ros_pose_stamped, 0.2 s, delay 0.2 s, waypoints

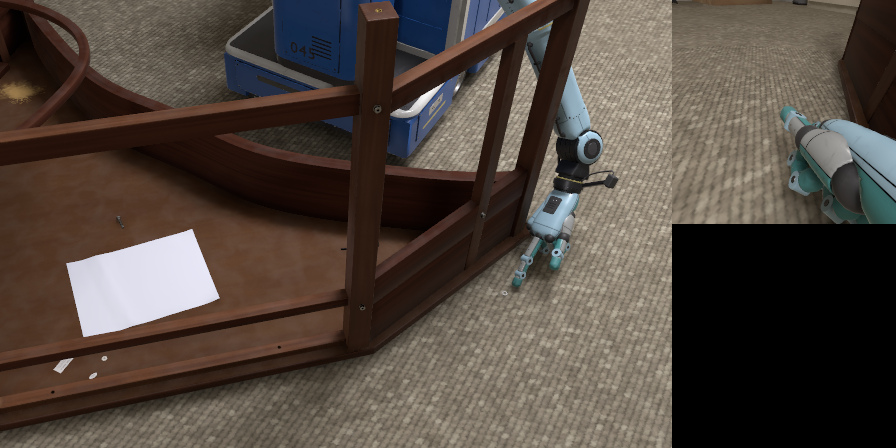R 444 721 18, 9 46 -88, 90 -41 -12, 0, tips 66 124 88, 24 50 75, 5 183 121, -12 45 70, -28 44 65. Camera 1666 823 1287, -60 -34 -72, -51 86 2
pose: {position: {x: 0.4439, y: 0.7212, z: 0.0181}, orientation: {x: -0.824, y: -0.514, z: -0.165, w: 0.174}}
gripper: {position: 0.0000}
thumb: {thumb_x: 0.0660, thumb_y: 0.1240, thumb_z: 0.0880}
index: {index_x: 0.0244, index_y: 0.0499, index_z: 0.0755}
middle: {middle_x: 0.0052, middle_y: 0.1826, middle_z: 0.1211}
ring: {ring_x: -0.0117, ring_y: 0.0446, ring_z: 0.0702}
little: {little_x: -0.0283, little_y: 0.0440, little_z: 0.0647}

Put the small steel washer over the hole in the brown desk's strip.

pose: {position: {x: 0.4677, y: 0.7115, z: 0.0151}, orientation: {x: -0.828, y: -0.504, z: -0.179, w: 0.170}}
thumb: {thumb_x: 0.0659, thumb_y: 0.1241, thumb_z: 0.0881}
index: {index_x: 0.0245, index_y: 0.0499, index_z: 0.0754}
middle: {middle_x: 0.0052, middle_y: 0.1830, middle_z: 0.1213}
ring: {ring_x: -0.0116, ring_y: 0.0441, ring_z: 0.0702}
little: {little_x: -0.0282, little_y: 0.0433, little_z: 0.0653}
